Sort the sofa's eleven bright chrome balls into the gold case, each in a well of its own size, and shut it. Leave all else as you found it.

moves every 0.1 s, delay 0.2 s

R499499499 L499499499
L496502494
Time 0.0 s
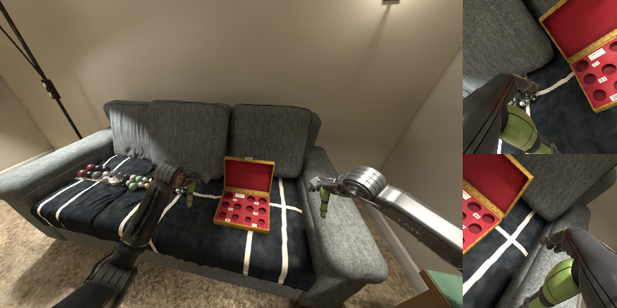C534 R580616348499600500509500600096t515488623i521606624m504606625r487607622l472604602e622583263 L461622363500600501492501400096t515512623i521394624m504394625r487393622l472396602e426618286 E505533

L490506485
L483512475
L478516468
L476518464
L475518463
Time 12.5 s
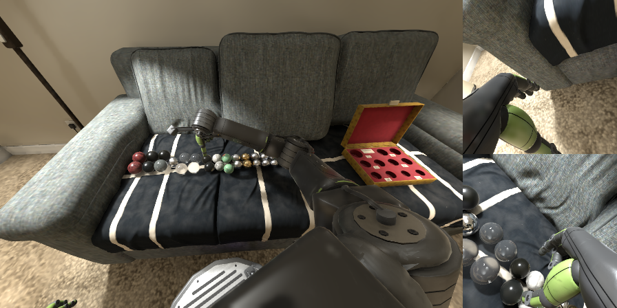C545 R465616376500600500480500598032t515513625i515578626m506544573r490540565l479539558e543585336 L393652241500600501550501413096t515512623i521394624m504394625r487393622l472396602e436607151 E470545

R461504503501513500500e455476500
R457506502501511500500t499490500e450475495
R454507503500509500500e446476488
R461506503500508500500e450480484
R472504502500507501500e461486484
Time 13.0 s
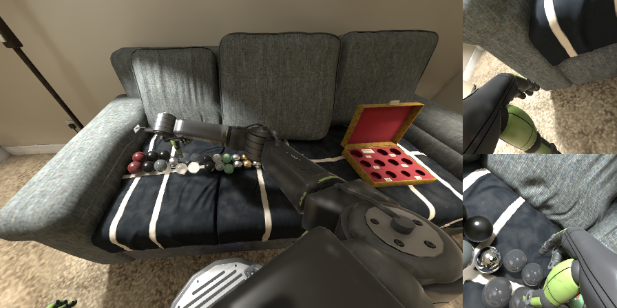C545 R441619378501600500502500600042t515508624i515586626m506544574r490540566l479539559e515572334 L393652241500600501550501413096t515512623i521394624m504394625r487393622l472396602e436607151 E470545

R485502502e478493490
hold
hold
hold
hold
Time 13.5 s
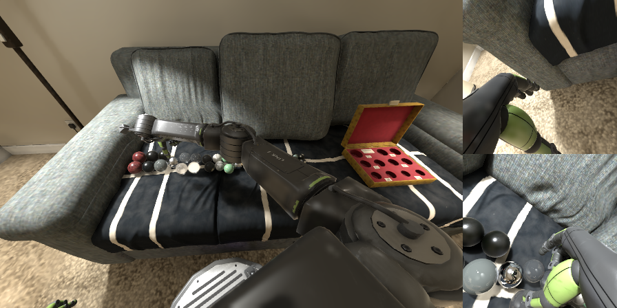C545 R433620379500600500508500600042t515508624i515586626m506544574r490540566l479539559e504568330 L393652241500600501550501413096t515512623i521394624m504394625r487393622l472396602e436607151 E470545

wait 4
R498507501
R495516502
R493521502501500499500
R493521502
R496519501e489502492
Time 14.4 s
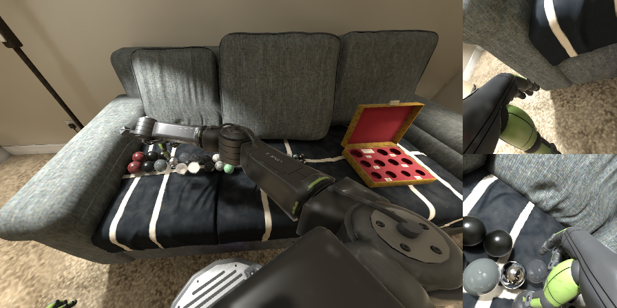C545 R432625379500600500508500600042t515508624i515586626m506544574r490540566l479539559e501570327 L393652241500600501550501413096t515512623i521394624m504394625r487393622l472396602e436607151 E470545

R498518501
R500516501500501501500
R500517500
R501514501
R500512500
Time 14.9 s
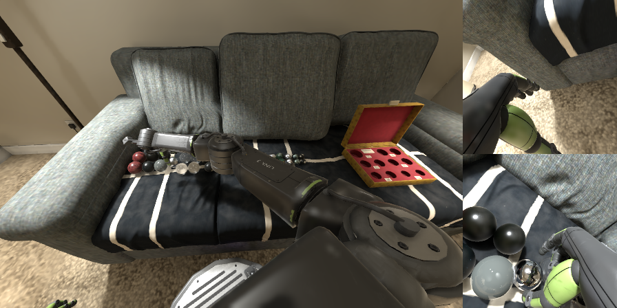C545 R430635380500600500509500600042t515508624i515586626m506544574r490540566l479539559e496573323 L393652241500600501550501413096t515512623i521394624m504394625r487393622l472396602e436607151 E470545

R500506500
hold
hold
Rt500506500i499490500
hold
R501500500i500495500
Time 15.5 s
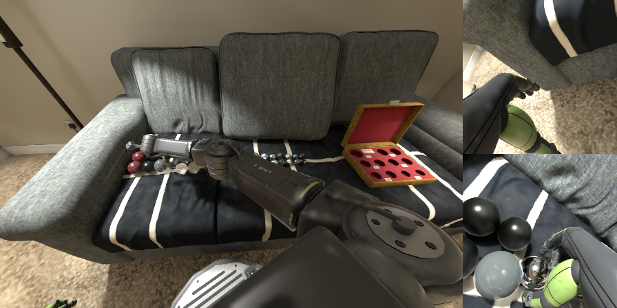C545 R430640380500600500509500600042t515508624i515586626m506544574r490540566l479539559e495575321 L393652241500600501550501413096t515512623i521394624m504394625r487393622l472396602e436607151 E470545

Rt500501500i500499499
Rt501515499i502484498m500500499r500500498l500500499
Rt502530494i503470492m500500497r500500497l501500497
Rt503540489i505461487
Rt503539489i505463487m500500497r500500497l501501497
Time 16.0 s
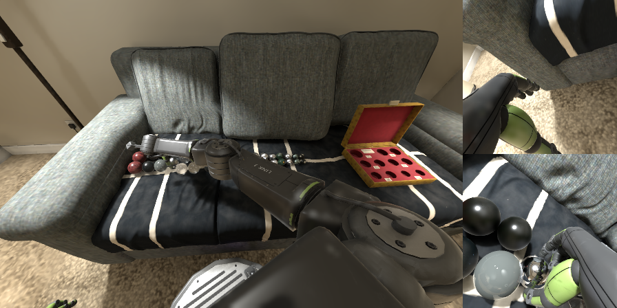C545 R430640380500600500509500600033t515513624i515577625m506544573r490540565l478539559e496575321 L393652241500600501550501413096t515512623i521394624m504394625r487393622l472396602e436607151 E470545

Rt503537490i504464488m500500497r500500497
Rt505534492i502466490m500500497l500500498
Rt503528494i505472493m500500497r500500497l500500498
Rt502522496i502477495m500500497l500500498
Rt501518497i501482496m500500497r500501497l500501498
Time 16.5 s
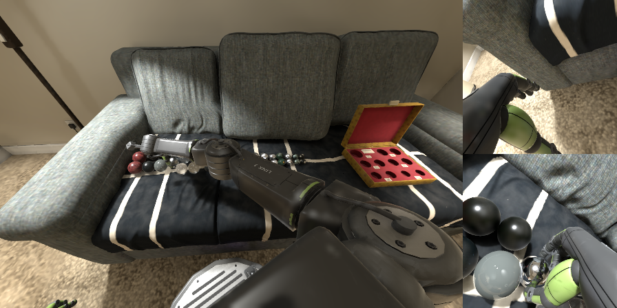C545 R430640380500600500509500600032t515514625i515577625m506544568r490540561l479540555e496575322 L393652241500600501550501413096t515512623i521394624m504394625r487393622l472396602e436607151 E470545

R500495501t501514498i501485498m500500497r500501497l500501498
R500486501t501513498i502487498m500500497l500501498
R501476499t501516498i502484498m500501498r500501498
R503471497t501520497i502479496l500501499
R507471490t502524496i503476495r499502499
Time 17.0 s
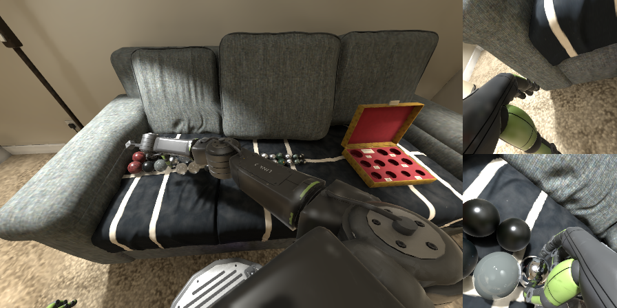C545 R430636380500600500509500600033t515513624i515577625m506544564r490541557l478541552e497572324 L393652241500600501550501413096t515512623i521394624m504394625r487393622l472396602e436607151 E470545

R512471480
R518475471t501523496i503477495
R522479465t501522496i502478495e530497517
R523486462
R522491461
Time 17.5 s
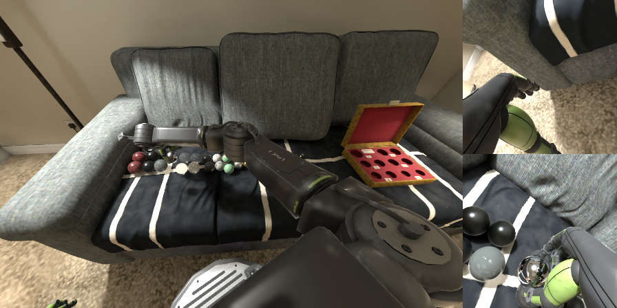C545 R436622369500600501509499600033t515513624i515577626m506545563r490543556l478542551e511567334 L393652241500600501550501413096t515512623i521394624m504394625r487393622l472396602e436607151 E470545

R520495465
R517498472t501521497i503479496e511495505
R512499481e507491504
R505499492i503480496
hold
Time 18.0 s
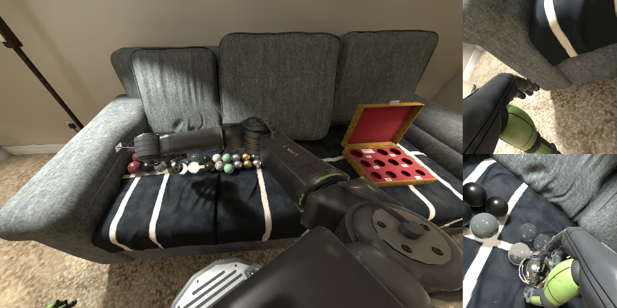C545 R446618351500600501509499600033t515513624i515577625m506545563r490543556l478542551e520566337 L393652241500600501550501413096t515512623i521394624m504394625r487393622l472396602e436607151 E470545

hold
Rt501522496i502478495
B499497500
B495489500
B489478499
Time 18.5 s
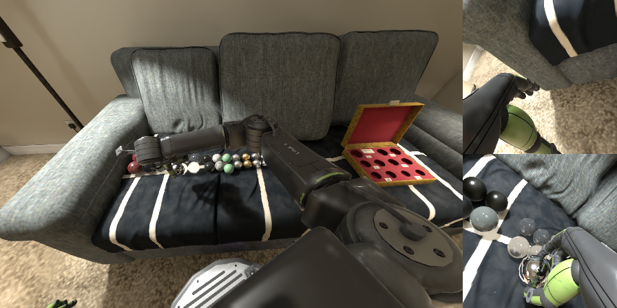C545 R447618350500600500509500600033t515513624i515577625m506545563r490543556l478542551e520566337 L393652241500600501550501413096t515512623i521394624m504394625r487393622l472396602e436607151 E470545

R503498501 B483466499
B478456499
B475450499
B473446498
B472445498
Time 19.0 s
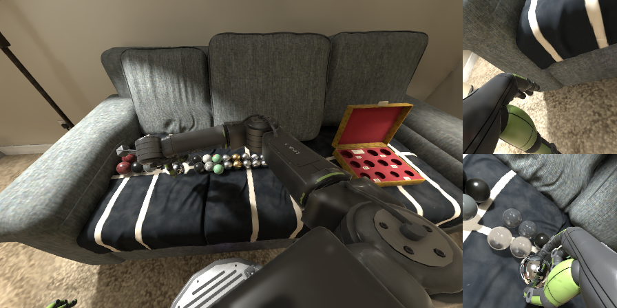C545 R447619350500600500509500600033t515513624i515577625m506545563r490543556l478542551e524566338 L394652242500600501550501413096t515512623i521394624m504394625r487393622l472396602e440607151 E470545

B473446498
B475449499
B478456499
B482464499
B488475499
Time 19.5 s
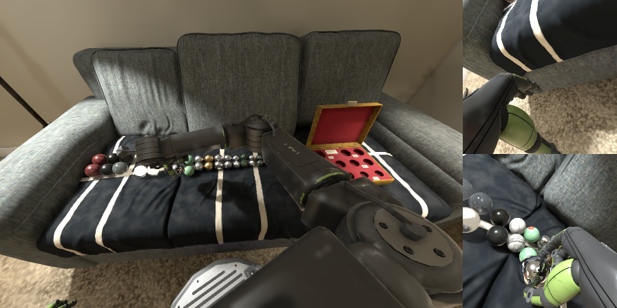C545 R446618350500600500509500600033t515513624i515577625m506545563r490543556l478542551e522566337 L393652241500600501550501413096t515512623i521394624m504394625r487393622l472396602e438607151 E470545

B493486500
hold
hold
hold
hold
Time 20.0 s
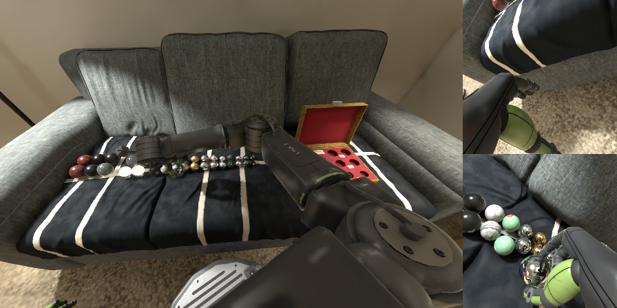C545 R446618350500600500509500600033t515513624i515577625m506545563r490543556l478542551e519566337 L393652241500600501550501413096t515512623i521394624m504394625r487393622l472396602e435607151 E470545

hold
hold
hold
R512499501500501500500
R526499502500503500500e520494507
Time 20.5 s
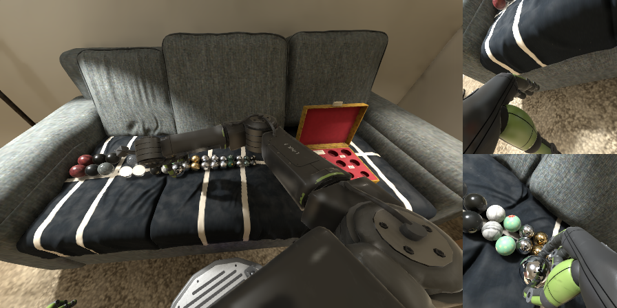C545 R447618350500600500509500600033t515513624i515577625m506545563r490543556l478542551e520566337 L393652241500600501550501413096t515512623i521394624m504394625r487393622l472396602e436607151 E470545

R540499504500505500500e532489510
R548498504500506500500e539492509
R553499504500507500500e545496507
R554499504499507500500
R554499505499507500500
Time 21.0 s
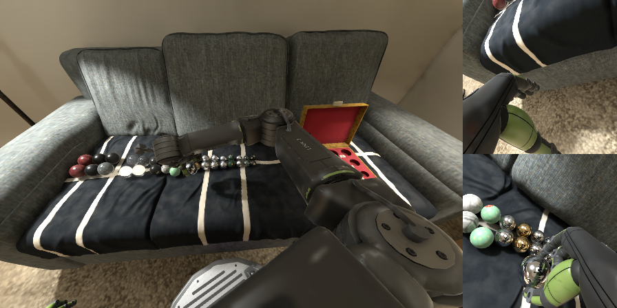C545 R465618351500600501516499599033t515513624i515577625m506545563r490543556l478542551e538563342 L393652241500600501550501413096t515512623i521394624m504394625r487393622l472396602e436607151 E470545

R554499505500506500500
R554500504500506499500
R554500504499507499500
R554499504499507500500
R554499504500507500500
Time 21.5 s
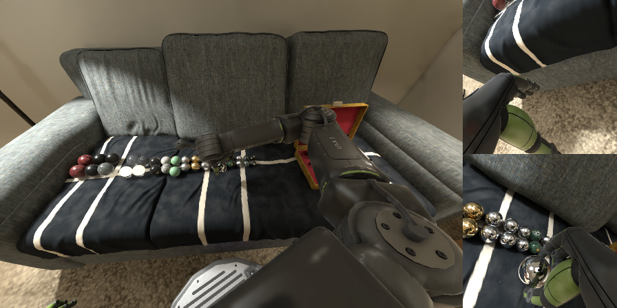C545 R495619353500600500529500596033t515513624i515577625m506545563r490543556l478542551e565561339 L393652241500600501550501413096t515512623i521394624m504394625r487393622l472396602e436607151 E470545

R554499505500508499500
R554499507500509499500
R552499509500508500500
R552499511500507500500
R552499514500506499500
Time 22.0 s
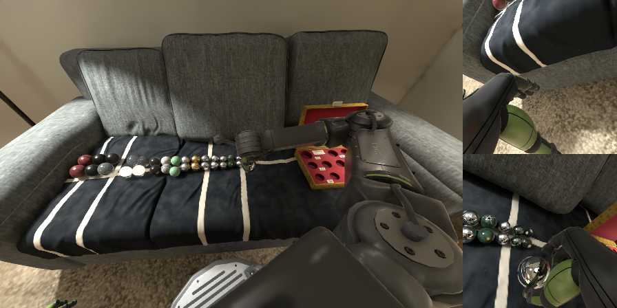C545 R524618356500600500542500591033t515513624i515577625m506545563r490543556l478542551e591559327 L393652241500600501550501413096t515512623i521394624m504394625r487393622l472396602e436607151 E470545

R551499516500506499500
R550499519500506500500
R550499521500506500500
R549499522500506500500
R549499523500507500500
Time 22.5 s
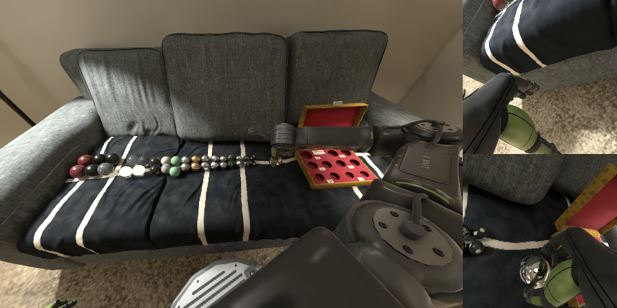C545 R553619364500600500553500585033t515513624i515577625m506545563r490543556l478542551e609556310 L393652241500600501550501413096t515512623i521394624m504394625r487393622l472396602e435607151 E470545

R547499523500507500500
R547499525500506499500
R546500528500506499500
R542501528500506500500
R535504524
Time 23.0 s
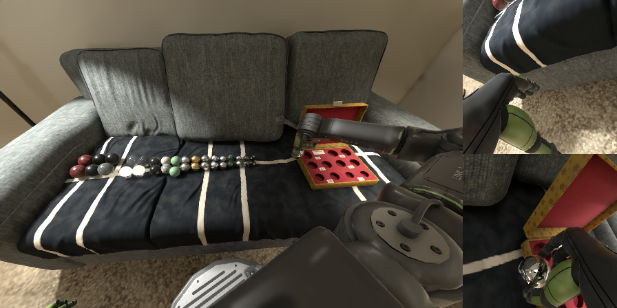C545 R580619377500600500562500578033t515513624i515577625m506545563r490543556l478542551e613554302 L393652242500600501550501413096t515512623i521394624m504394625r487393622l472396602e435607151 E470545

R525505518
R513503510501500499500
hold
hold
hold
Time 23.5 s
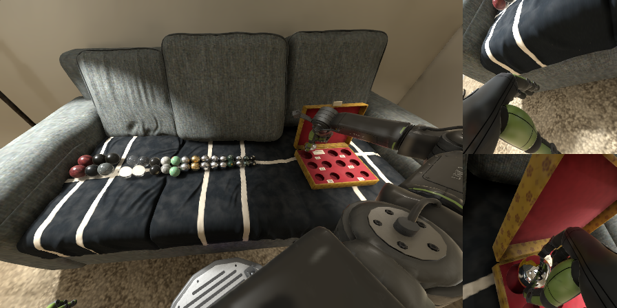C545 R594621387500600500566500575033t515513624i515577625m506545563r490543556l478542551e613554302 L393652241500600501550501413096t515512623i521394624m504394625r487393622l472396602e435607151 E470545

hold
hold
R498498500
R497498500
hold
hold
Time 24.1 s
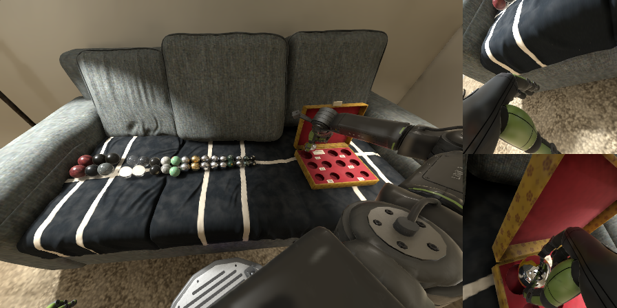C545 R594621387500600500566500575033t515513624i515577625m506545563r490543556l478542551e613554303 L393652241500600501550501413096t515512623i521394624m504394625r487393622l472396602e435607151 E470545

hold
R499505500
R499513500
R500517500
R500516500
R500514499
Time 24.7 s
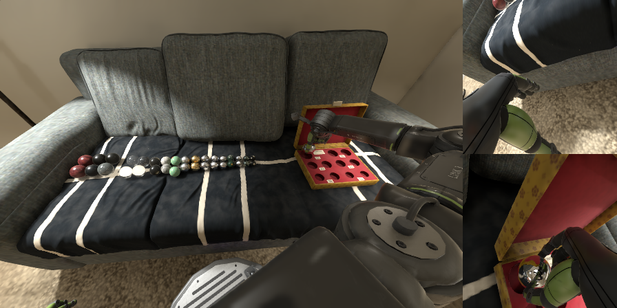C545 R593625387500600500566500575033t515513624i515577625m506545563r490543556l478542551e612554304 L393652241500600501550501413096t515512623i521394624m504394625r487393622l472396602e435607151 E470545

R499511499
R499508500
R499508500t500516498i502484497
R500504500t500505500i501495500
Rt500499500i500501500
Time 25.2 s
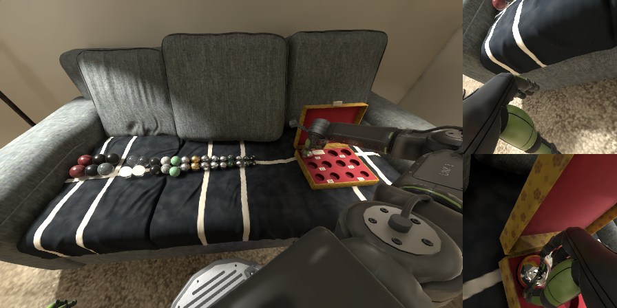C545 R594632386500600500566500575033t515513624i515577625m506545563r490543556l478542551e611555305 L393652241500600501550501413096t515512623i521394624m504394625r487393622l472396602e435607151 E470545

Rt501497500i500504500
Rt501496500i500505500
Ri500505500
Rt500499500i500505500
hold
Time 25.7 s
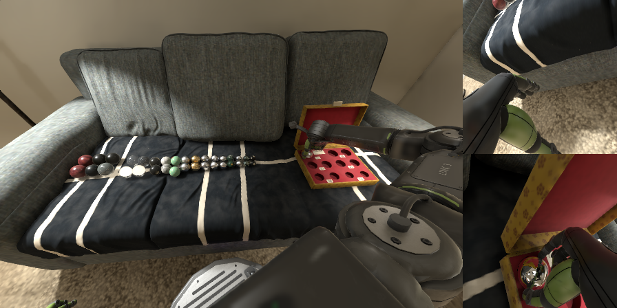C545 R594633387500600501566499575038t515509624i515579625m506545563r490543556l478542551e611555306 L393652242500600501550501413096t515512623i521394624m504394625r487393622l472396602e435607151 E470545

Ri500504500
R500501500
hold
hold
hold
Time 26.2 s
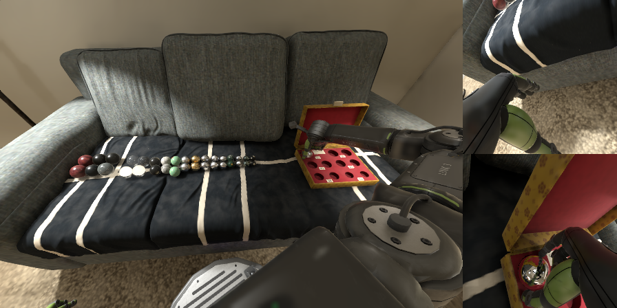C545 R594633387500600501566499575040t515508624i515582625m506545563r490543556l478542551e611555306 L393652242500600501550501413096t515512623i521394624m504394625r487393622l472396602e435607151 E470545

hold
hold
Ri500501501
R499495499t500499500
R498482499
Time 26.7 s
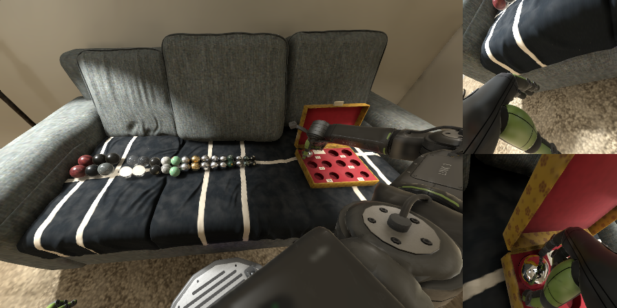C545 R594633387500600501566499575040t515509624i515584625m506545563r490543556l478542551e611555306 L393652242500600501550501413096t515512623i521394624m504394625r487393622l472396602e435607151 E470545

R492471495500497500500t500505500i500498500m500499511r501497510l501497509
R480468487500491500500t500505500
R469475479499487500500e509497485
R460486475499485500500t500502500i500497499e506499490
R454496477500487500500e501501500
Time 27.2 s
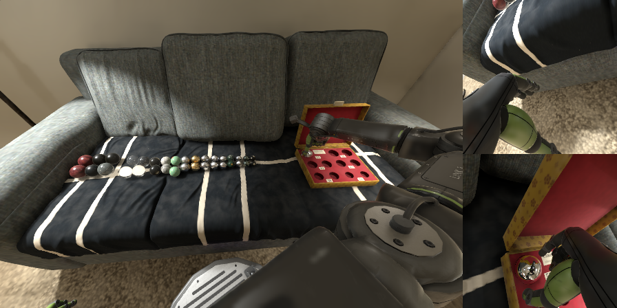C545 R588621382500600501559499581036t515512624i515583626m506543573r490540565l479539559e615553300 L393652242500600501550501413096t515512623i521394624m504394625r487393622l472396602e435607151 E470545

R451500484500490500500t500512499i501488499m500500499r500501499l500500499
R452502490499490500500t500501500i500499500m500500501r499500500l501500500
R459502494499489500500l501500500
R465502497500486500500m500500501r500500501l500500501
R467502499500483501500
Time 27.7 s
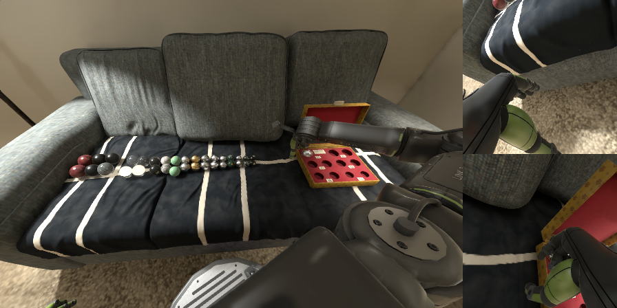C545 R563620373500600500539500592027t515518624i515576625m506544574r490540565l479539559e612555305 L393651242500600501550501413096t515512623i521394624m504394625r487393622l472396602e435607151 E470545

R464502500499483501500
R457502500499484500500
R450503500500484500500e480505526
R448503500500484500500e476504527
R446502500500484500500e474505527
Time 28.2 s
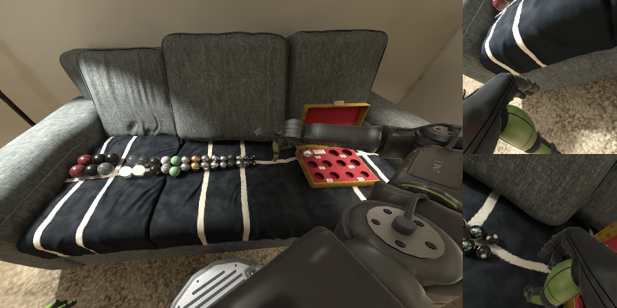C545 R542621372500600499510501600032t515514624i515579625m506544575r490540566l479539560e605557314 L393651242500600501550501413096t515512623i521394624m504394625r487393622l472396602e435607151 E470545

R446503500500484500500e470506527
R445503500500484500500
R445503500500484500500
R445504500500484500500
R446504500500484501500
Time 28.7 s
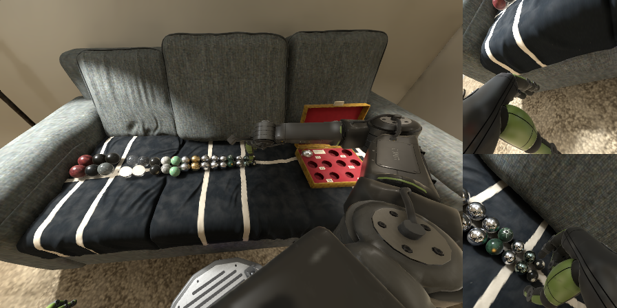C545 R513623372501600499479501598032t515514624i515579625m506544575r490540566l479539560e588561329 L393652241500600501550501413096t515512623i521394624m504394625r487393622l472396602e435607151 E470545

R445503500500483501500
R446503500500484500500
R449503500500485500500
R455503500500486500500
R464502500500487501500e473499507
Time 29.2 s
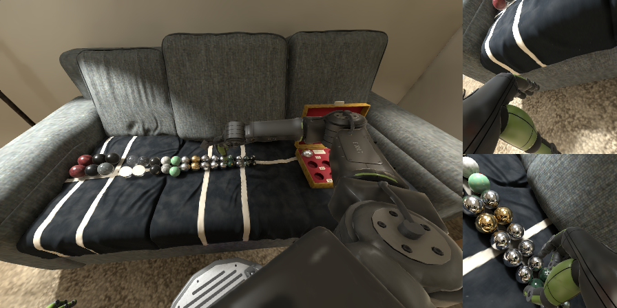C545 R483625372501600499451501587032t515514624i515579625m506544575r490540566l479539560e567564338 L393652241500600501550501413096t515512623i521394624m504394625r487393622l472396602e436607151 E470545

R475501500500487501500
R479501500500487501500
R475502500500489500500
R467504500500492500500
R458505500500492500500
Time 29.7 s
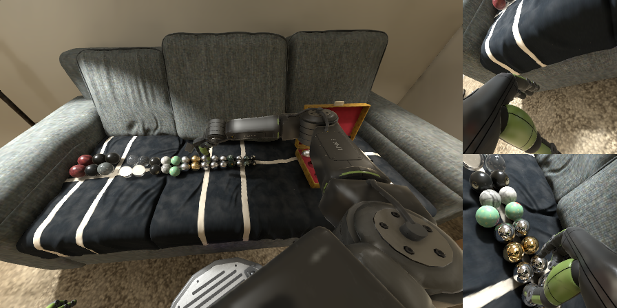C545 R466626372501600499431501572032t515514624i515579625m506544575r490540566l479539560e555564341 L393652241500600501550501413096t515512623i521394624m504394625r487393622l472396602e436607151 E470545

R456506500500492500500
R463506500501493501500
R476505500501494501500
R490502500
R498499500
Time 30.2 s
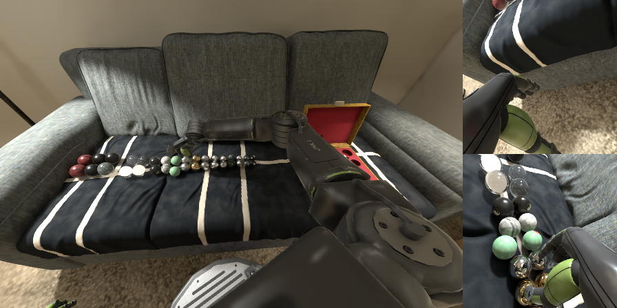C545 R446630372501600500421501561032t515514624i515579625m506544575r490540566l479539560e537566341 L393652241500600501550501413096t515512623i521394624m504394625r487393622l472396602e436607151 E470545

hold
hold
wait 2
R502500501
hold
hold
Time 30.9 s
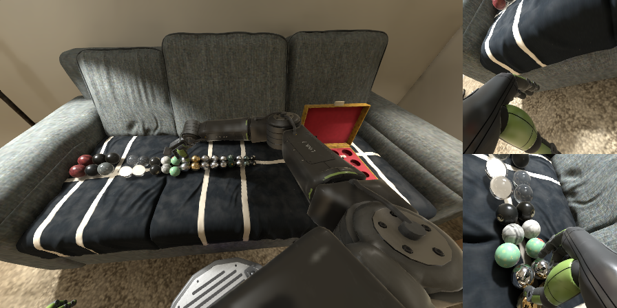C545 R445630372501600500420500560032t515514624i515579625m506544575r490540566l479539560e537566341 L393652241500600501550501413096t515512623i521394624m504394625r487393622l472396602e436607151 E470545

hold
R501507500
R501515499
R500518499499500500500
R500517500
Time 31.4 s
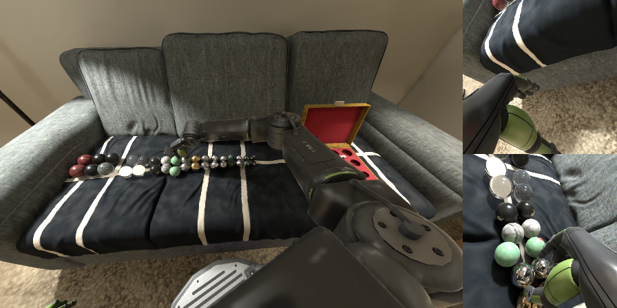C545 R445632372501600500420500560032t515514624i515579625m506544575r490540566l479539560e537568341 L393652241500600501550501413096t515512623i521394624m504394625r487393622l472396602e436607151 E470545

R500515501
R500513500
R501507500
hold
hold
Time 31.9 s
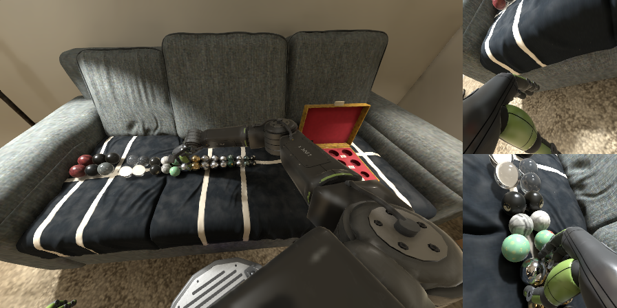C545 R445640372501600499420501560032t515514624i515579625m506544575r490540566l479539560e536572340 L393652241500600501550501413096t515512623i521394624m504394625r487393622l472396602e436607151 E470545

Rt500506500i500495500
R500500501
Rt500506500i500495500
Rt501506499i501494499l500500499
Rt502521496i503480496m500500497r500500498l500500498
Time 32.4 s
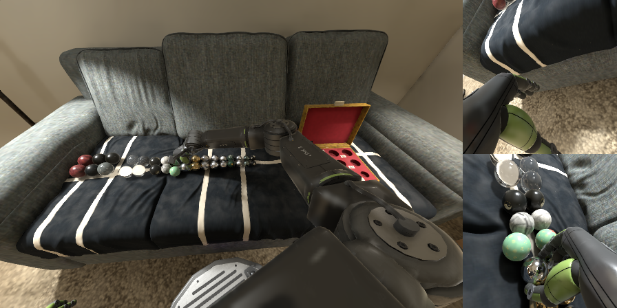C545 R445640372501600499420501560027t515518625i515576625m506543575r490540566l479539560e536572340 L393652241500600501550501413096t515512623i521394624m504394625r487393622l472396602e436607151 E470545

Rt503534489i505467489r500500497l501500497
Rt503537487i505464487m500500497
Rm500500497r500500497l501501497
Rt504533489i504467489m500500497r500500497
Rt503529491i505471491m500500497l500500498
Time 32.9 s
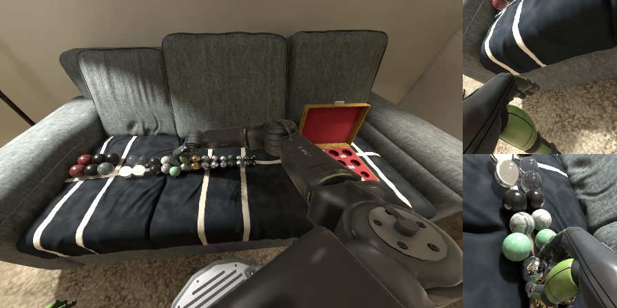C545 R445640372501600499420501560023t515521624i514574625m506544571r490540563l479539557e536572340 L393652241500600501550501413096t515512623i521394624m504394625r487393622l472396602e436607151 E470545

Rt502524494i503475494m500500497r500500497l500500498
R500498500t502520495i500479495m500500497l500500498
R500489500t502518496i502481496m500500497r500500497l500501498
R502479500t501516497i502483497m500500497r500501498l500501498
R508473498500503501500t501514497i502485497l500501498
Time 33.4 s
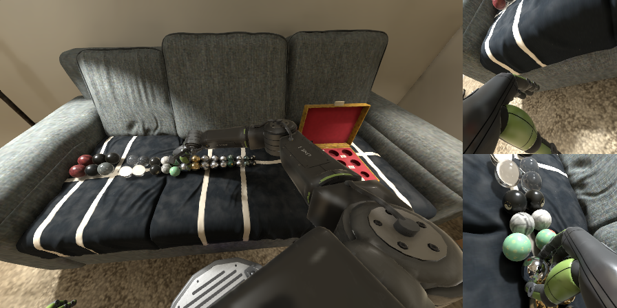C545 R445639372501600499420501560024t515520624i515575625m506544566r491540559l479540553e536571340 L393652241500600501550501413096t515512623i521394624m504394625r487393622l472396602e436607151 E470545

R517473495500506500500t501516497i502484497m500501498r499501499
R530475492500508500500t501517496i502483496r499501499l500501499
R541478489500511500500t501519496i502481496m500501499
R548484487500514500500t501520495i502480495r500501499
R550491485500515500500t502522495i503479495r500501499
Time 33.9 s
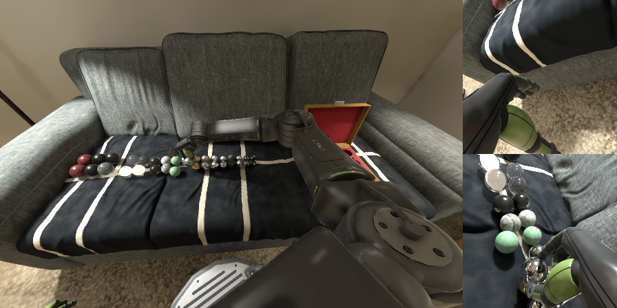C545 R457626368500600500428500569025t515520624i515575625m506545563r490542557l478542551e550564341 L393652241500600501550501413096t515512623i521394624m504394625r487393622l472396602e436607151 E470545

R552495487500514500500i503479495
R552497490499513499500t502521495r500501499
R552498493499513499500
R553498496499514500500
R553498499499515500500
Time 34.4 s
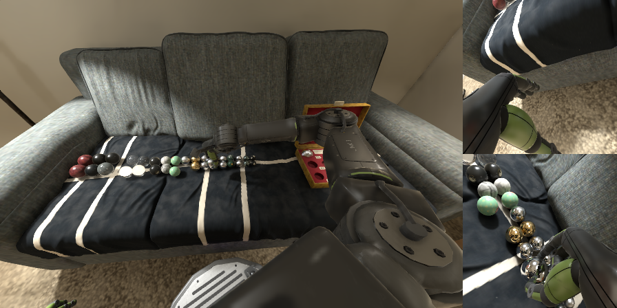C545 R485622362500600500448500586025t515520624i515574625m506545563r490543556l478542551e574562336 L393652241500600501550501413096t515512623i521394624m504394625r487393622l472396602e436607151 E470545

R553498502499515499500
R552498503500514499500
R552498504500513499500
R552498505499512499500
R551498507499511500500
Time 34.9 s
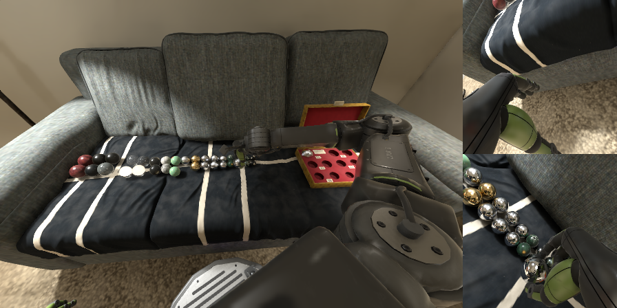C545 R514621362500600500473500596025t515520624i515574625m506545563r490543556l478542551e595560324 L393652241500600501550501413096t515512623i521394624m504394625r487393622l472396602e435607151 E470545

R551498508500510500500
R551498509500511499500
R551498510500514499500
R549498511500516500500
R548498512500517500500
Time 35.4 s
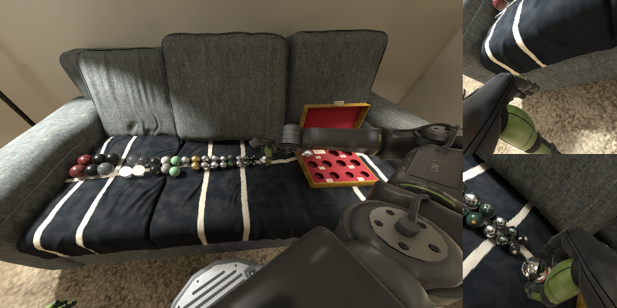C545 R542620366500600500495500600025t515520624i515574625m506545563r490543556l478542551e610555308 L393652241500600501550501413096t515512623i521394624m504394625r487393622l472396602e435607151 E470545

R548498512500516499500
R549499513500515499500
R550499514500515500500e510498482
R550498513500514500500e508499485
R551497513500514499500e507499486
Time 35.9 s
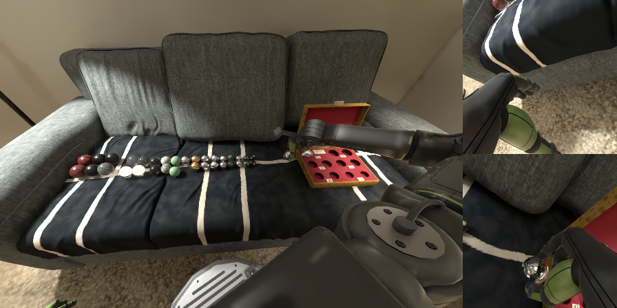C545 R570620373499600500525500597025t515520624i515574625m506545563r490543556l478542551e616552297 L393651242500600501550501413096t515512623i521394624m504394625r487393622l472396602e435607151 E470545

R550498514500514499500
R549499514500514500500
R549498513500513500500
R548497512500513499500
R541498511500511499500
